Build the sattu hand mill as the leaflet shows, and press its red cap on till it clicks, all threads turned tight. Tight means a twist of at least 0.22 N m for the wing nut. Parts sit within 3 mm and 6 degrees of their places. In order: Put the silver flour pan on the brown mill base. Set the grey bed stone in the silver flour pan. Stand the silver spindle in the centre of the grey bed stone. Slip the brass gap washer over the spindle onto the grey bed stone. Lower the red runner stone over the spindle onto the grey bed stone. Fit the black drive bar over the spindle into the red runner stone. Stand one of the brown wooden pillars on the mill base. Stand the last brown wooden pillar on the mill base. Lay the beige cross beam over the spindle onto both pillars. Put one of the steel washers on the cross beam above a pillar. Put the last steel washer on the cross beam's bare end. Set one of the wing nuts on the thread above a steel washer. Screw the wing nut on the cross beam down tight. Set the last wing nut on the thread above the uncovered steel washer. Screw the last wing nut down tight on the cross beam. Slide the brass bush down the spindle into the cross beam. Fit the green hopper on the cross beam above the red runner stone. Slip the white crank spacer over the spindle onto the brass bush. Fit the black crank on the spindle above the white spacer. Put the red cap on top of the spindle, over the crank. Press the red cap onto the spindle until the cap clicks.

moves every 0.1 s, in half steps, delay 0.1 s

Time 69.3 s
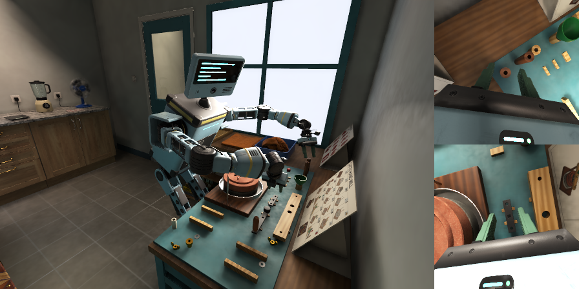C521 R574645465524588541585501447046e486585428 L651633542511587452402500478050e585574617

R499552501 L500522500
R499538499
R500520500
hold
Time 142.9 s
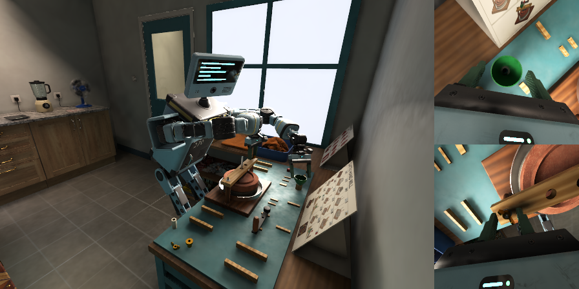C521 R552623517500600500430500429047e507559454 L619641494503588453400500493085e585574588

hold
R500488500
R500466500
R499438499
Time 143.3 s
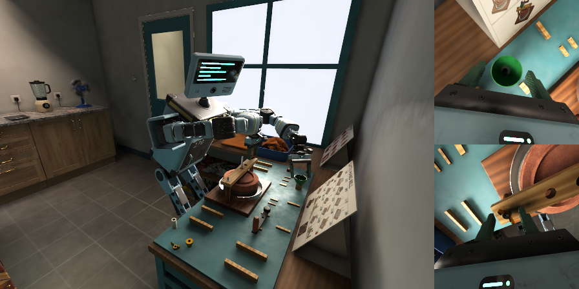C521 R552622517500600500429500430050e507559454 L619641494503588453400500493085e585574588

R496414493
R489404483500500500497e476448493
R476406470e466450480
R463424452e456462462
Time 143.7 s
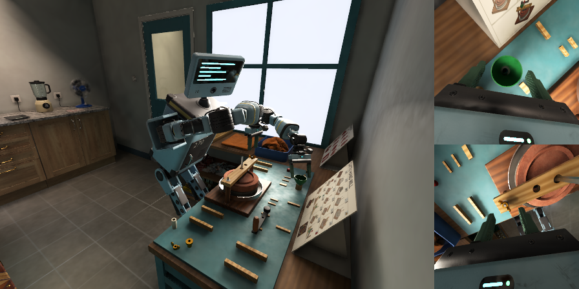C521 R551605515500600500429500430047e503550454 L619641495503588453400500493085e585574588

R449448435
R440476424501502501497
R438502418
R438520418
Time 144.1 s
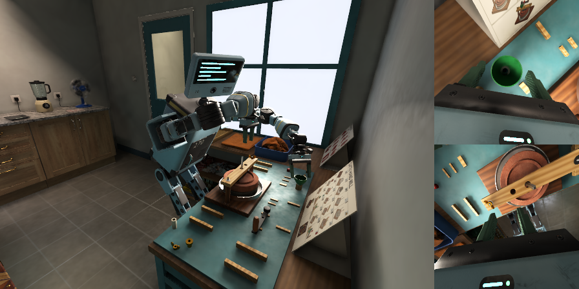C521 R541593501500600501428500430044e491544442 L619641495503588453400500493085e585574588

R438530421499500501500
R439536422499500501496
R439538422
R439536422e412528449
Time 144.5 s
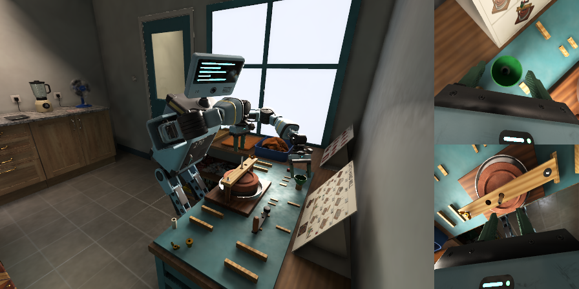C521 R527599484500600501428500430040e475550426 L619641495503588453400500493085e585574588

R438536424499502501500e407528455
R439536422499502501497e407532464
R439536422
R440536424
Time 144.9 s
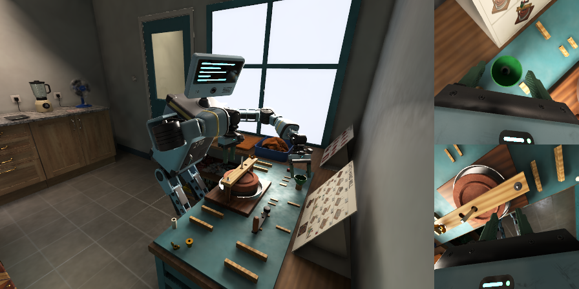C521 R513607466499600501428500431037e455558416 L619641495503588453400500493085e585574588

R439536422
R439536422500502500497
R439536422
R439538422
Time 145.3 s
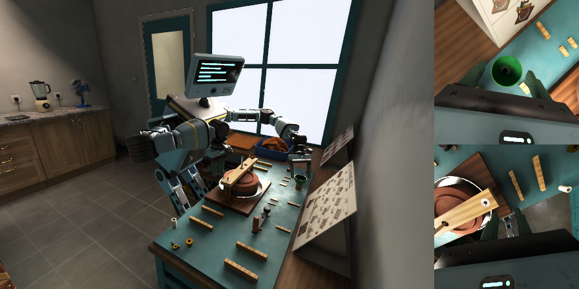C521 R500615449499600501427500431034e432567412 L619641494503588453400500493085e586574588

R439536422
R439536422499500501496
R439536422
R439538422500502500500
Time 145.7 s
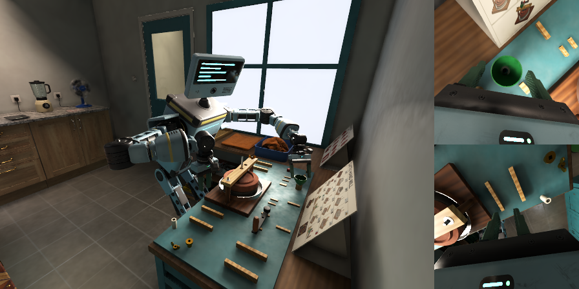C521 R488622434499600501427500431030e411575415 L619641495503588453400500493085e586574588

R439538422
R440540424
R442542425
R443546427
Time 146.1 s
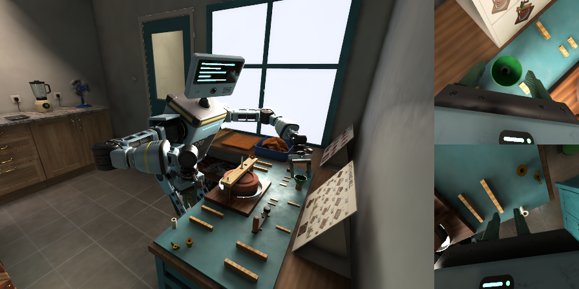C521 R472632414499600501427501432030e396579422 L619641495503588453400500493085e586574588

R445552428e469512520 Le499500501
R452560438
R466568455497502500500
R477568475499502501500
